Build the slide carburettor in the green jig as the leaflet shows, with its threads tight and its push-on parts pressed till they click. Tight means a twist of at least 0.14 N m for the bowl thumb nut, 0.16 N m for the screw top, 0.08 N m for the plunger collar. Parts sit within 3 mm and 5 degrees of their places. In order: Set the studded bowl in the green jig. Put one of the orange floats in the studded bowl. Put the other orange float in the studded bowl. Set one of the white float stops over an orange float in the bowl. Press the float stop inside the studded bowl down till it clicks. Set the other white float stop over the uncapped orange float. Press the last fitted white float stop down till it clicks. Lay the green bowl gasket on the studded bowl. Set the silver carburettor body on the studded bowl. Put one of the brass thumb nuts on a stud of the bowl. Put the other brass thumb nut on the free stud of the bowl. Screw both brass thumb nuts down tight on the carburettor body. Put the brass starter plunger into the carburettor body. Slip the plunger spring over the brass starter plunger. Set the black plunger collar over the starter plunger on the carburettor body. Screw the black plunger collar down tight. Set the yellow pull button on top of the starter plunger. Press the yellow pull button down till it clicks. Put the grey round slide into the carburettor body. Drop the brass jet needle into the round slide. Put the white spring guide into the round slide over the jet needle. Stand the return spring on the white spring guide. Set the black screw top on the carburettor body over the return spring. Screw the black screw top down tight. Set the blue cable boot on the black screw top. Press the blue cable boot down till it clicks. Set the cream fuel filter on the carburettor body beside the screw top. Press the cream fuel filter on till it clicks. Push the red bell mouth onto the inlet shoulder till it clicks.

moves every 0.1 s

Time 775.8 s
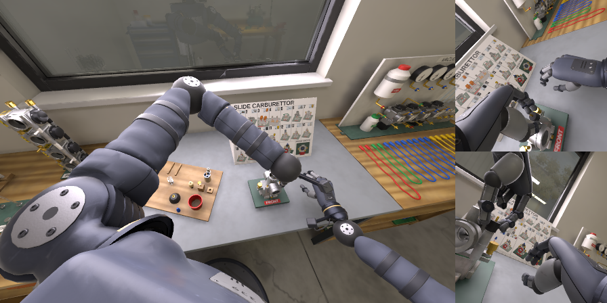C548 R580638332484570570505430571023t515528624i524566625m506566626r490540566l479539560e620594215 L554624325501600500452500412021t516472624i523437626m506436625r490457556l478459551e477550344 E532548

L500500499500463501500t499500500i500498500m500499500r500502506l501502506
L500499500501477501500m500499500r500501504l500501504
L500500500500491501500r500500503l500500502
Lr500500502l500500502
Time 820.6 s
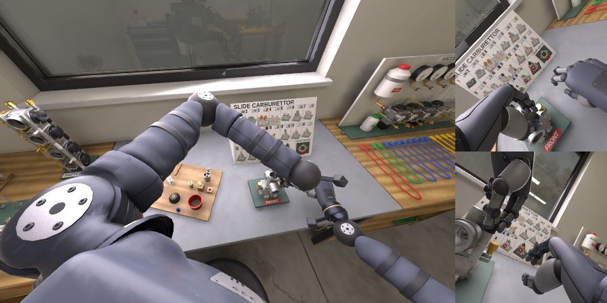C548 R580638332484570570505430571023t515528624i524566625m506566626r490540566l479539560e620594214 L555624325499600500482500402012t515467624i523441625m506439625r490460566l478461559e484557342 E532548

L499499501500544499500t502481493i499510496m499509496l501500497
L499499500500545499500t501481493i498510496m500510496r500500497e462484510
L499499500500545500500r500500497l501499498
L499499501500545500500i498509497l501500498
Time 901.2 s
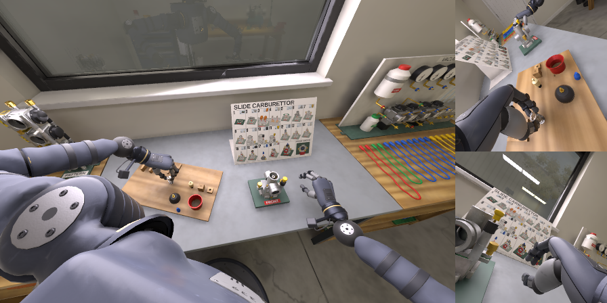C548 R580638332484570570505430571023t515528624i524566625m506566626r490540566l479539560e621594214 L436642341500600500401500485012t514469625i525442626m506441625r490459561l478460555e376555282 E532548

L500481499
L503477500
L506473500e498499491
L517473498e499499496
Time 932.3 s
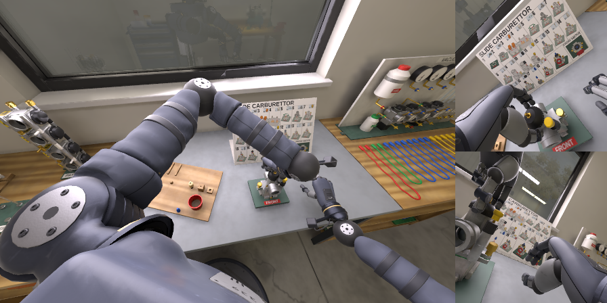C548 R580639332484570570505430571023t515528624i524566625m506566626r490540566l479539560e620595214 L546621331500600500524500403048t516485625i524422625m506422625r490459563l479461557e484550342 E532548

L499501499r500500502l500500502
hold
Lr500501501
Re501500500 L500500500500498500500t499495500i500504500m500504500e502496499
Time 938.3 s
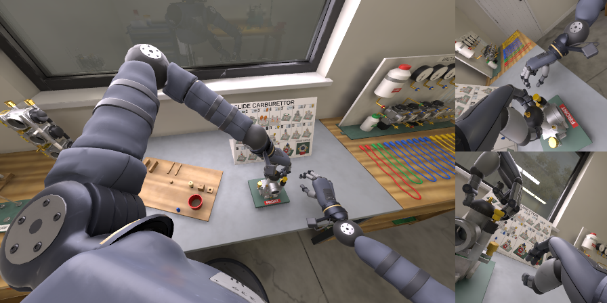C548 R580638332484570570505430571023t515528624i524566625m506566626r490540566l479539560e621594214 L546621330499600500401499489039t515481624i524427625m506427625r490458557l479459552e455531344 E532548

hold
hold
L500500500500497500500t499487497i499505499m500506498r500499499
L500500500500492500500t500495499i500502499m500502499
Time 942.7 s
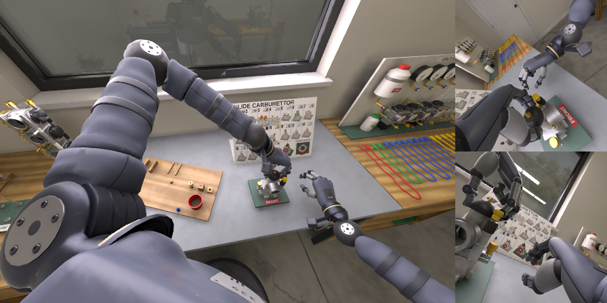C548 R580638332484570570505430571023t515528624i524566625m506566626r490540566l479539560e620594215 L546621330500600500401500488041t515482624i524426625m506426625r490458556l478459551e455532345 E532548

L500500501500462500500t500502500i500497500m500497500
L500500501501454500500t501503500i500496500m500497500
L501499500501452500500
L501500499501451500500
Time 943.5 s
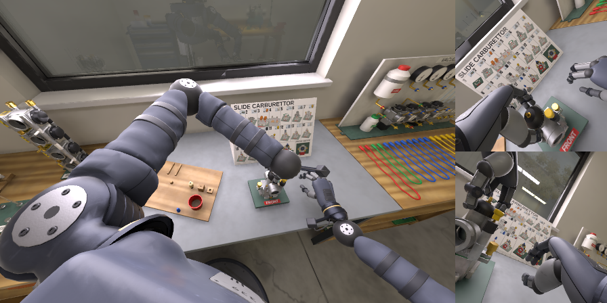C548 R580639332484570570505430571023t515528624i524566625m506566626r490540566l479539560e620595214 L546622331501600500488500401048t515485624i524422626m506422625r490459560l478460554e476550344 E532548

L500500499500454501500e538505489
L500501498500469501500r500500502
Ll500500502
L499500500500498501500r500500501
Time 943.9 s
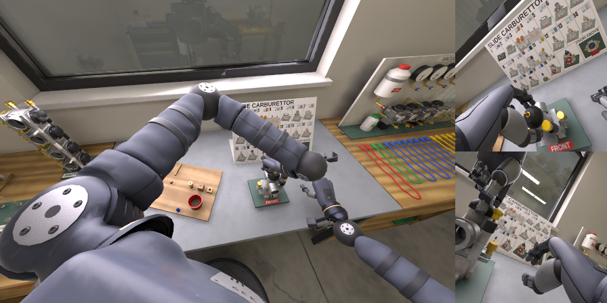C548 R580638332484570570505430571023t515528624i524566625m506566626r490540566l479539560e620594214 L546621330500600500533500406048t515485624i524422626m506422625r491460565l479461558e485551341 E532548

hold
L500500500500499500500t500496500i500505500m501503500
L500500500500491500500t500495500i500506500m501505500e508492496
L500500500500482500500t500495500i500507500m500505500e512490495
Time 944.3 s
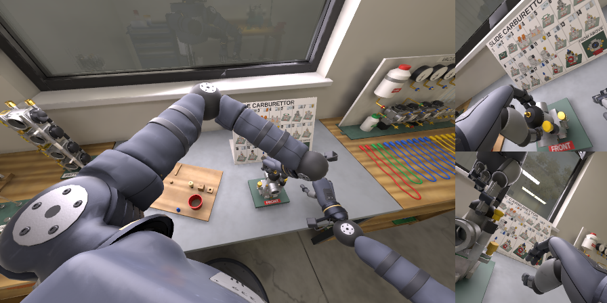C548 R580638332484570570505430571023t515528624i524566625m506566626r490540566l479539560e621594214 L546621330500600500538500407043t515483624i524426626m507425625r491460565l478461559e487550341 E532548

L500499500500487500500t500501500i500502500m500505500
L500500500500499500500t502496499i499503499m500501499
L499500500500518500500t502491499i499506499m500503499r500500499l501500498
L500500500499535500500t502484497i499508498m500505498r500500497e481487507
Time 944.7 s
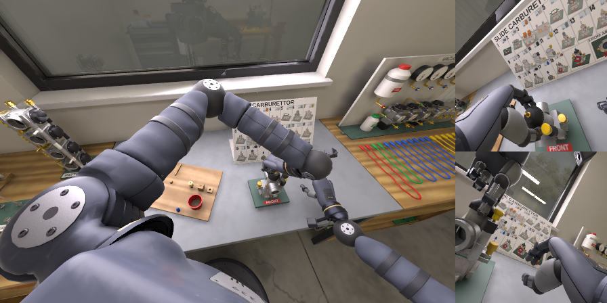C548 R580638332484570570505430571023t515528624i524566625m506566626r490540566l479539560e621594214 L545621330500600500539500408041t515482624i524427626m506426625r491460565l479461559e487548340 E532548

L500499500500544500500i499508498m500506498l501500497
L500499500500546500500t500485497i499509498m500507498r500500497
L500499500500546500500r500500497l501500498
L500499500500545500500l500500498
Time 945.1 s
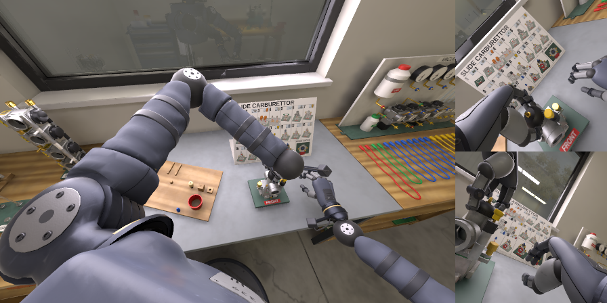C548 R580638332484570570505430571023t515528624i524566625m506566626r490540566l479539560e620594214 L546621330500600500474500403039t515481624i524428625m506427625r491460562l479461556e475543344 E532548

L500499500500545499500r499500497l500500498
L500499500500545499500e458492504
L500499500500546500500m500506499r500499497l500499498
L500499500500545500500e471485499
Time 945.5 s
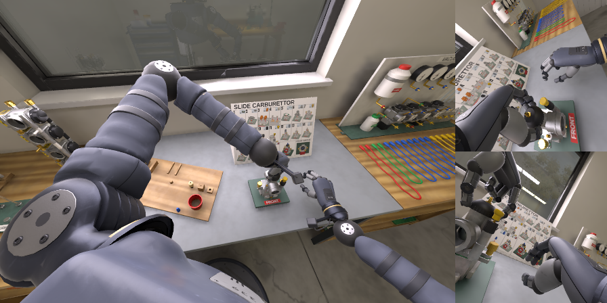C548 R580638332484570570505430571023t515528624i524566625m506566626r490540566l479539560e621594214 L546621330499600500420500440039t515481624i524428625m506427625r490460559l479461554e459540346 E532548

L500500500499543500500
L499500499499540500500r499499499l500499498e498471494
L500499500499529500500
L501499501500514499500
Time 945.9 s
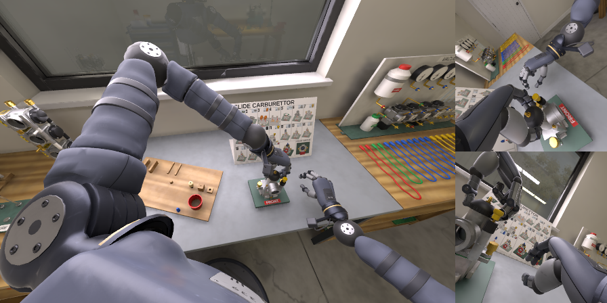C548 R580638332484570570505430571023t515528624i524566625m506566626r490540566l479539560e621594214 L546621330500600500401500488039t515481624i524428625m506427625r490459557l479459552e456529344 E532548

Lr500499499l500499499
hold
hold
L500499500
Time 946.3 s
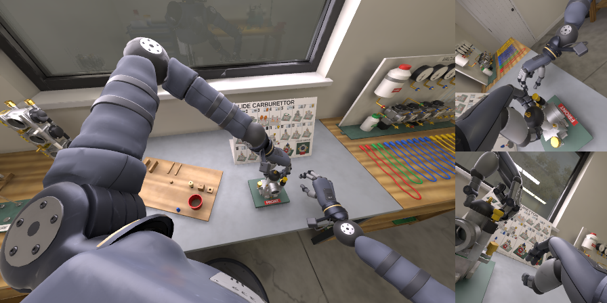C548 R580638332484570570505430571023t515528624i524566625m506566626r490540566l479539560e621594214 L546621330500600500400500495039t515481624i524428625m506427625r490458556l478458551e456529344 E532548

L500499500500499501500t500492499i499504499m500503499
L500500500500496500500t500499500i500499500m500500501e496508502
L500500499500485500500t500502500i500498500m500498500e486530507
L499500499500469500500t500502500i500497500m500497500e487544508
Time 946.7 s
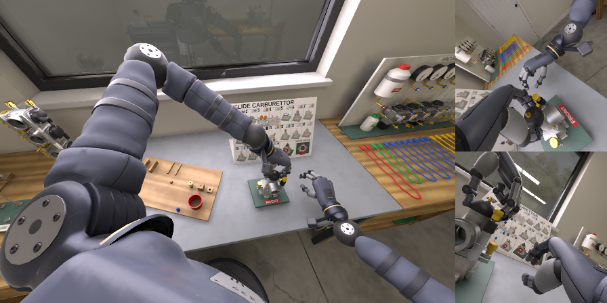C548 R580638332484570570505430571023t515528624i524566625m506566626r490540566l479539560e620594214 L546621330500600500401500486042t514483624i524426625m506426626r490458556l478458551e454534345 E532548

L499500501500457500500t501503500i500496500m500496499
L500500502500452500500
L501500500500451500500t500501500e532514501
L501500499501451500500i500498500m500499500r500502503l500501501
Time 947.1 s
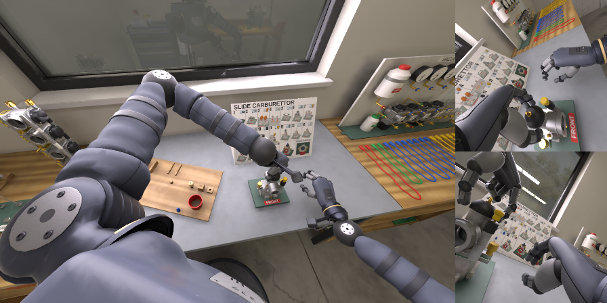C548 R580638332484570570505430571023t515528624i524566625m506566626r490540566l479539560e621594214 L546621331500600499431500427048t515486624i524423625m506422625r490458556l478458551e459546346 E532548

L501500499501452500500i500499500r500502506l501502505e544511496
L500501500500452501500r500500505l500502504e547507492
L499501500500451501500r500500503l501501506e544505491
L500500499500451501500r500500502
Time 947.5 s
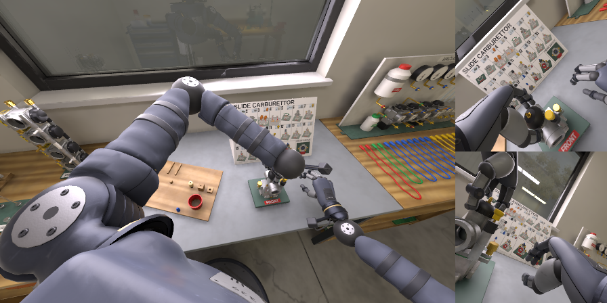C548 R580638332484570570505430571023t515528624i524566625m506566626r490540566l479539560e621594214 L546621331501600500495500400049t515485624i524422625m506422625r490459562l478460555e477550344 E532548

L500500498500460501500r500500502l501501504e533504490
L500501498500479501500r500500502l500500502
Lr500500502
Lr500500502l500500501
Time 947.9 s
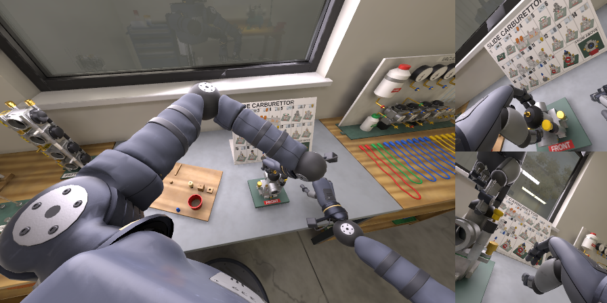C548 R580638332484570570505430571023t515528624i524566625m506566626r490540566l479539560e620594214 L546621330500600500532500405049t515485624i524422625m506422625r490460564l479461559e485551341 E532548

Lr500500502
hold
L500500500500499500500t500496500i500504500m500503500
L500500500500490500500t500495500i500505500m500505500e508494496
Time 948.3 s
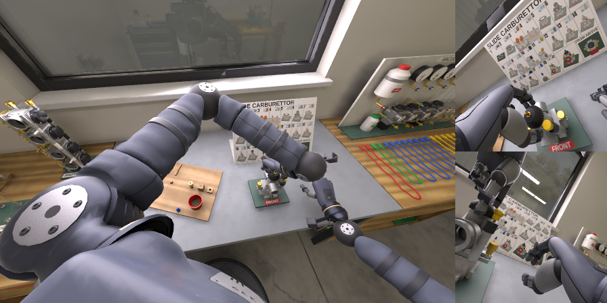C548 R580638332484570570505430571023t515528624i524566625m506566626r490540566l479539560e620594214 L546621330500600500532500405047t515485624i524422625m506422625r490460566l479461560e485551341 E532548

L499500500500481500500t500495500i500505500e514493494
L500499500500485500500t500501500i500505500m500505500
L500499500500498500500t501497500i499502500m500501500
L500500500500518500500t502491499i499504499m500503499r500500498l500500498
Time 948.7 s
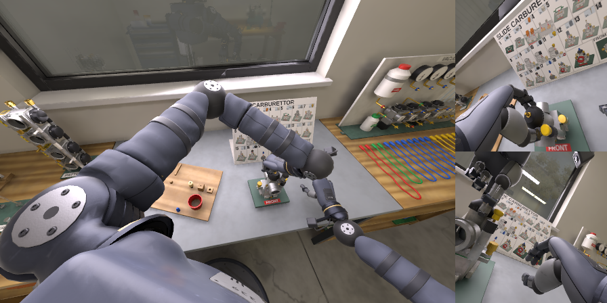C548 R580638332484570570505430571023t515528624i524566625m506566626r490540566l479539560e620594214 L545621331500600500547500412042t514483624i524427626m506426625r490460566l479461560e488549340 E532548

L500500500500536500500t502485498i499505499m500504499r500500497l501500497e481486507
L500500500500544500500t501485497i499506498m500505498
L500499500500545500500t500485497i499508498m500507498r500500497l501499497
L500499500500545500500r500500497
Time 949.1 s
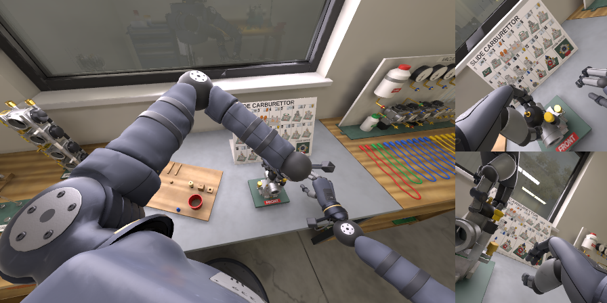C548 R580638332484570570505430571023t515528624i524566625m506566626r490540566l479539560e621594215 L546621331500600500491500400039t516481624i524427625m506426625r490460563l479461557e479544343 E532548

L500499500500546500500l500500498
L500499500500546500500r500500497l500500498
L500499500500545500500e460492504
L500499500500545500500r500499497l500499498
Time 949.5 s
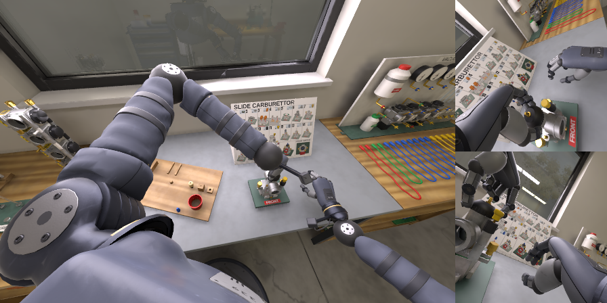C548 R580638332484570570505430571023t515528624i524566625m506566626r490540566l479539560e621594214 L546621330499600500431500427039t515481624i524427625m506427625r490460559l479460554e462541346 E532548

L500500500499545500500e471486499
L500500500499543500500
L500500499499540500500r499499498l500499498e496471495
L500499500499530499500
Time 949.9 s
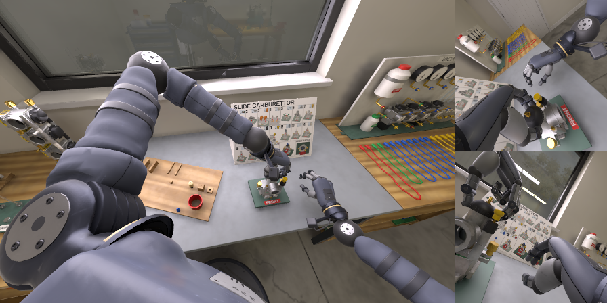C548 R580638332484570570505430571023t515528624i524566625m506566626r490540566l479539560e621594214 L546622330499600500402499482039t515481624i524427625m506426625r490459557l479459552e455533345 E532548

L501499501500514499500
Lt500486497r500498499
L500499500
hold
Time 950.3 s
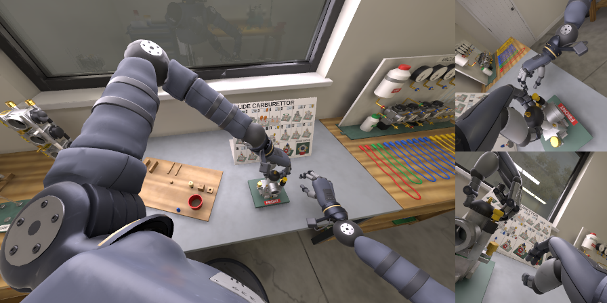C548 R580638332484570570505430571023t515528624i524566625m506566626r490540566l479539560e621594214 L546622330500600500400500495039t515481624i524427625m506427625r490457556l478459551e456530344 E532548

hold
hold
L500498500
Lt499485497i500508499
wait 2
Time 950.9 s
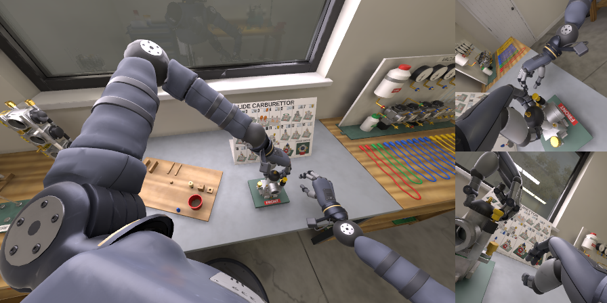C548 R580638332484570570505430571023t515528624i524566625m506566626r490540566l479539560e620594214 L546621330500600500400500494039t515481624i524427625m506427625r490457556l478459551e456530344 E532548

L500499499500498500500t499492499i499504499m500503499
L500499499500492500500t501500500i499500500m499500500e493514503
L500500499500478500500t500501500i499498500m500498500e485537507
L500500500500463500500t501502500i500497500m500497500
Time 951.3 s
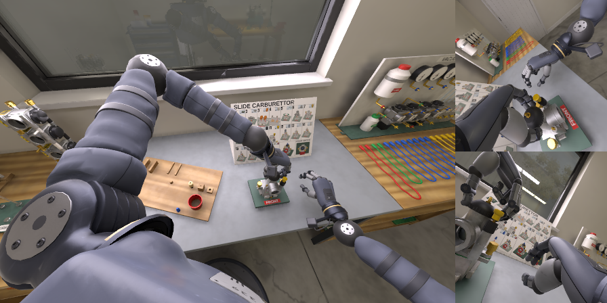C548 R580638332484570570505430571023t515528624i524566625m506566626r490540566l479539560e620594214 L546621330500600500404499472043t514483624i524426625m506425625r490457556l478459551e453537345 E532548

L499499501500454500500t501502500i500496500m500497500
L501499500500451500500t501502500i500498500m500498500
L501500499500451500500r500501502l500501501e538514499
L501501499501451500500i500499500m500499500r500504504l501503503
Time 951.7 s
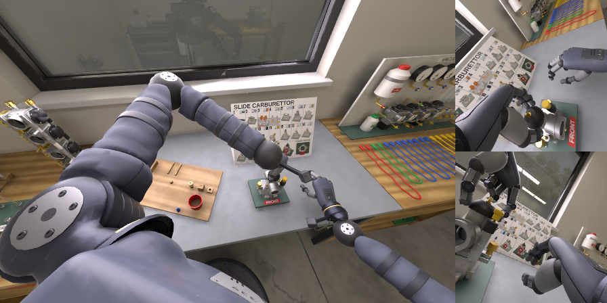C548 R580638332484570570505430571023t515528624i524566625m506566626r490540566l479539560e620594214 L546621330501600499445500417047t515485624i524423625m506423625r490457557l478459551e461547346 E532548

L500501500501451501500r500502506l501502505e547508494
L499501500500451501500r500501503e547503491
L499500499500451501500r500500502l500500502
L500501499500454501500r500500502l500500502e538508489
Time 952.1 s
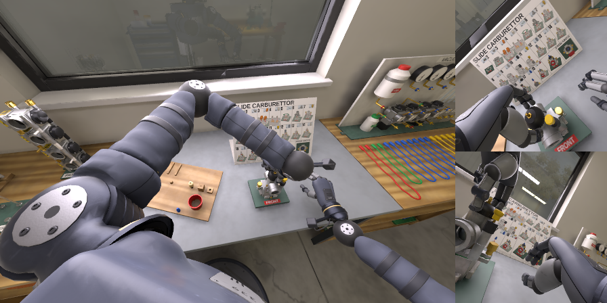C548 R580638332484570570505430571023t515528624i524566625m506566626r490540566l479539560e620594214 L546621331501600500513500401048t515485624i524422625m506422625r490459561l478461556e479551344 E532548

L500501499500470501500
L500500499500488501500r500500502
Lr500500502l501500502
Lr500500502
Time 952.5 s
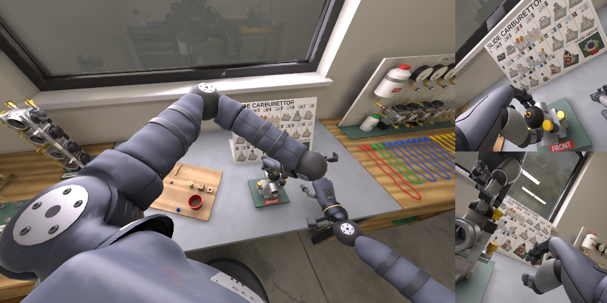C548 R580638332484570570505430571023t515528624i524566625m506566626r490540566l479539560e620594214 L546621330500600500532500405048t515485624i524422625m506422625r490459563l479461558e485552341 E532548

Lr500500502
Lr500500502l500500501
L500501500
hold
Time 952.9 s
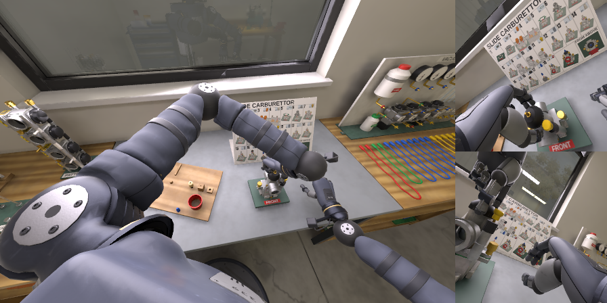C548 R580638332484570570505430571023t515528624i524566625m506566626r490540566l479539560e620594214 L546621330500600500531500405048t515485624i524422625m506422625r490459566l479461559e485552341 E532548

hold
hold
hold
L500501500500489500500t500495500i500505500m500505500e510491495
L500500500500479500500
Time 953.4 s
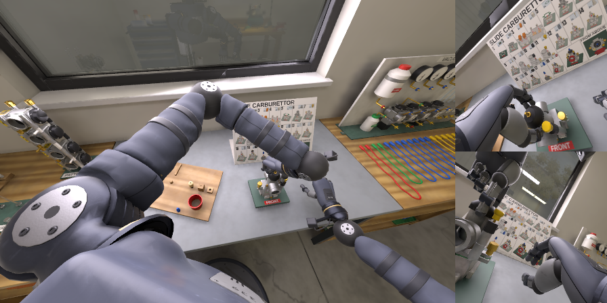C548 R580638332484570570505430571023t515528624i524566625m506566626r490540566l479539560e621594214 L546621330500600500541500409044t515483624i524425625m506424625r490459566l479461559e487550341 E532548

Lt500495500i500505500e510497496
L500500500500500500500t500499500i499500500m501500500
L500500500500520500500t501495499i499503499m500503499r500500499
L500500500500537500500t501489498i499505499m500506498r500500497l501500498e479486508
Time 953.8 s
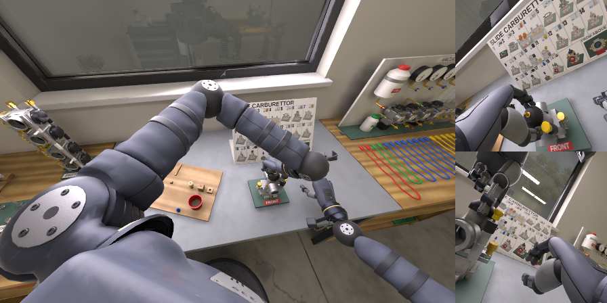C548 R580638332484570570505430571023t515528624i524566625m506566626r490540566l479539560e620595214 L546622330500600500538500407042t516482624i523426625m506425625r490459566l479461559e487549340 E532548

L499500500500545500500t500486498i500507499m500507498
L499499500500545500500r500500497l501500497
L500499500500545500500t500486498i500507499m500507499r500500497l501500497
L500500500500546500500
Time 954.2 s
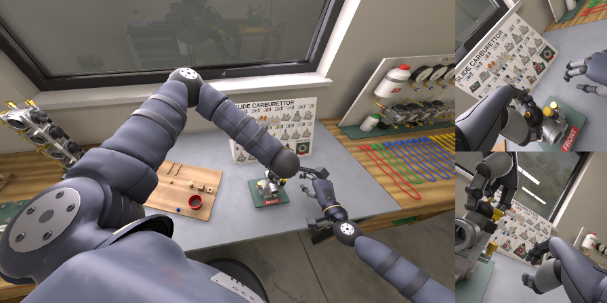C548 R580638332484570570505430571023t515528624i524566625m506566626r490540566l479539560e620594214 L546622330499600500473500404039t516481624i524427625m506426625r490459562l479461556e474544344 E532548

L500499500500546499500r500500497l500500498
L500499501500545499500r500500497l500500498e458491504
L500500501500545500500
L500500500500545500500t499486497r500499497l500499498e472484499
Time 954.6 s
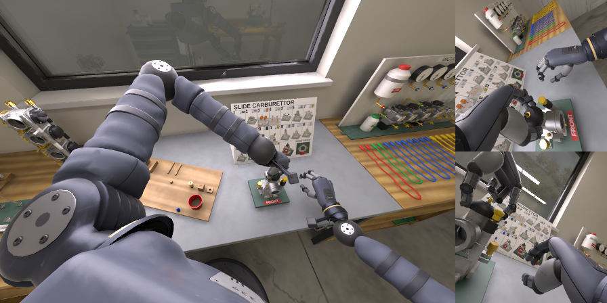C548 R580638332484570570505430571023t515528624i524566625m506566626r490540566l479539560e621594214 L546621330499600501415500448039t516481624i524427625m506426625r490460559l479461553e458540346 E532548

L500500500499543500500
L499500500499540500500
L500499501499528499500e506473494
L501499502500513499500m500508498r499499499l500499499
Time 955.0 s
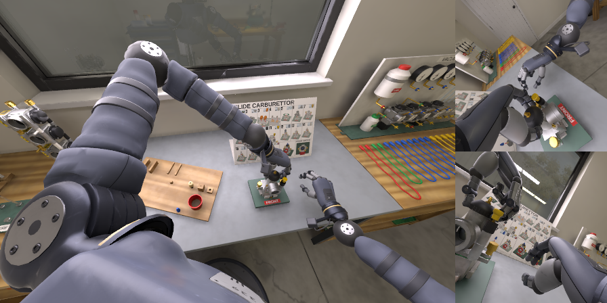C548 R580638332484570570505430571023t515528624i524566625m506566626r490540566l479539560e620594214 L546622330500600500400500494039t516481624i524427625m506426625r490459557l479460552e456530344 E532548

hold
hold
L500500500500499500500m499506498r500499499
L500500500500497500500t499493499i500503500m500503499
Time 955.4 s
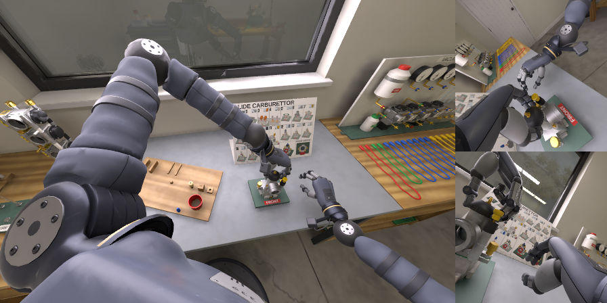C548 R580638332484570570505430571023t515528624i524566625m506566626r490540566l479539560e620594214 L546622330500600500400500494039t516481624i524427625m506427625r490458556l478459551e456529344 E532548

L500500500500492500500t500501500i500499500m500499500r500501500
L500500500500478500500t500502500i500498500m500499500r500501500e489530506
L500500501500464500500t501503500i500497500m500497500
L500500501500455500500t501503500i500496500m500497500
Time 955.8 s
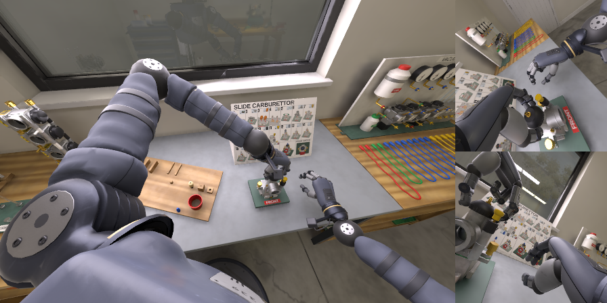C548 R580638332484570570505430571023t515528624i524566625m506566626r490540566l479539560e621594214 L546622330500600500409500457045t516484624i524425625m507424625r490459556l478459551e454539346 E532548

L501500500500453500500e525518502
L501500499500452500500t500501500m500498500r500501502l500501502
L501500499501451500500t499499500r500501506l500501503e543509497
L500500500501451500500t499499500r500501505
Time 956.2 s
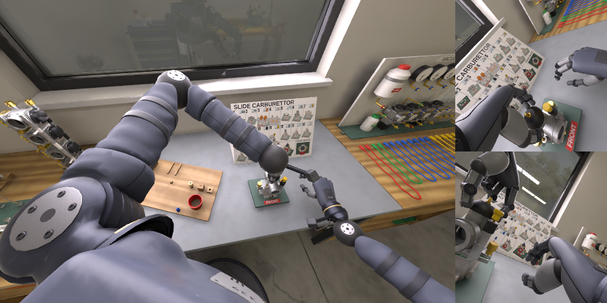C548 R580638332484570570505430571023t515528624i524566625m506566626r490540566l479539560e620594214 L546621331501600500459500409048t516485624i524422625m507422626r490460560l478460554e466546346 E532548

L499501500500451501500i500499500l501501505e546507491
L499501499500451501500r500500502e544505489
L500500499500453501500r500500502l501500504
L500500499500468501500r500500502l500500502
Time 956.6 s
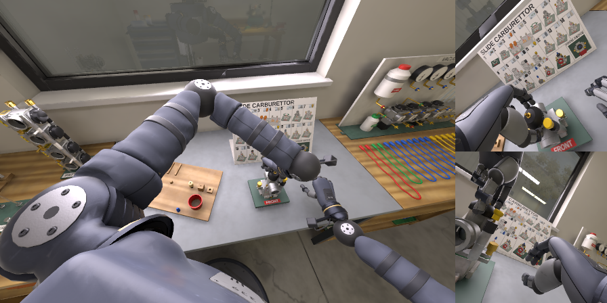C548 R580638332484570570505430571023t515528624i524566625m506566626r490540566l479539560e620594214 L546621331501600500526500403049t515485624i524422625m507421626r490460563l479461558e483550342 E532548

L499501499500486501500r500500502
Lr500500502l500500501
Lr500500502
hold
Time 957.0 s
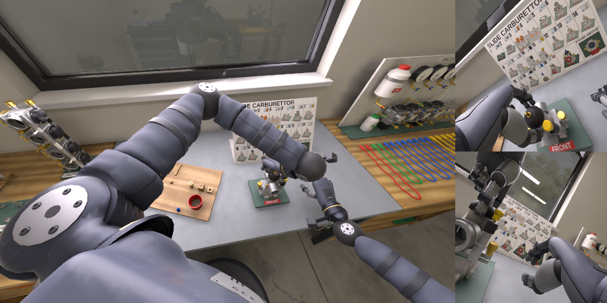C548 R580638332484570570505430571023t515528624i524566625m506566626r490540566l479539560e621594214 L546621330500600501532500405048t515485624i524422625m507421626r490460565l479461559e486551341 E532548

hold
L501500500499489500500t500495500i500505500m500505500e509492496
L500500500500480500500e515493494
L500499499500486500500i500505500m500505500
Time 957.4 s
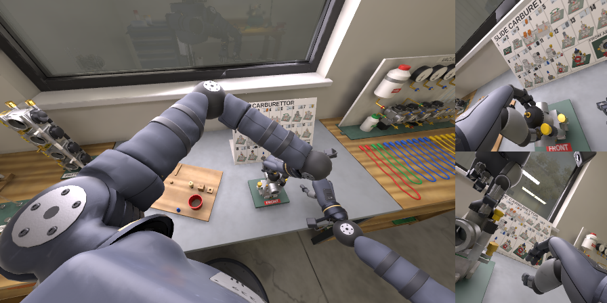C548 R580638332484570570505430571023t515528624i524566625m506566626r490540566l479539560e620595214 L546622330500600500547500412042t515483624i524426625m507425626r490460566l479461559e489550340 E532548

L500500499500500500500t500501500i500505500m500505500
L500500501500520500500t500496500i499503500m500504499
L500500500500537500500t501490498i499505499m499506498r500500497l500500498e481485507
L500500499500544500500t501484497i499505499m500506498l501500497
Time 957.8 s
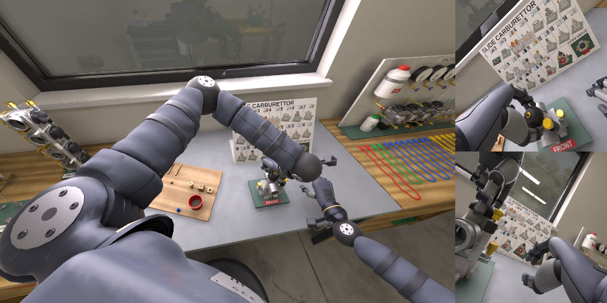C548 R580639332484570570505430571023t515528624i524566625m506566626r490540566l479539560e620595214 L546622331500600500522500403041t515483625i524427626m506427625r490460565l479461559e485547341 E532548

L500500499500545500500r500500497
L500499500500546500500t500485498i499507499m500508498r500500497l501499497
L500499500500546500500r500500497
L500499500500545500500l500500498
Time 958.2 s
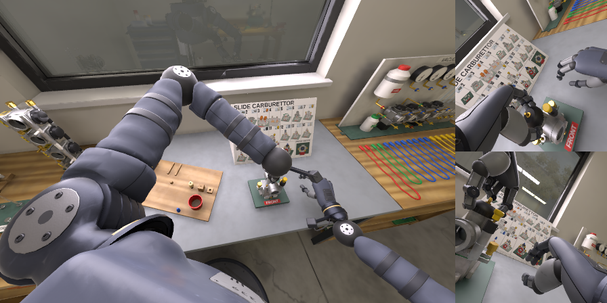C548 R580638332484570570505430571023t515528624i524566625m506566626r490540566l479539560e620595214 L546622330500600500450500414039t516481625i524427625m506427625r490460561l479460555e470543345 E532548

L500500500500545500500t500485497r500500497l500500498
L500500500499545500500e464489501
L500500500499545500500t499485497r500499497l500499498
L500500500499543500500e483479497
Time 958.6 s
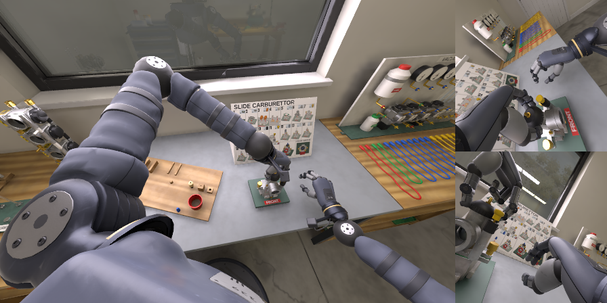C548 R580638332484570570505430571023t515528624i524566625m506566626r490540566l479539560e621594214 L546621330499600500410499455039t516481624i523427626m506427625r490460558l479460553e456538346 E532548

L499500500499541500500
L500499501500528499500r500499499l500499499e506473494
L501499501500512499500
hold
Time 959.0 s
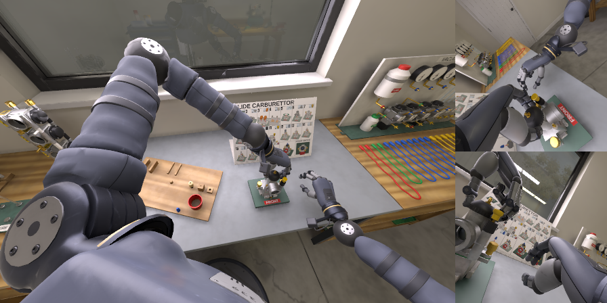C548 R580638332484570570505430571023t515528624i524566625m506566626r490540566l479539560e620594214 L546622330500600500400500495039t516481624i523427626m506427625r490459557l478459552e456529344 E532548

Lm500507498r499499499
hold
hold
L500500500500497500500t499490498i500505499m500505499
L500500500500492500500t500498500i500501500m500501500e491517504
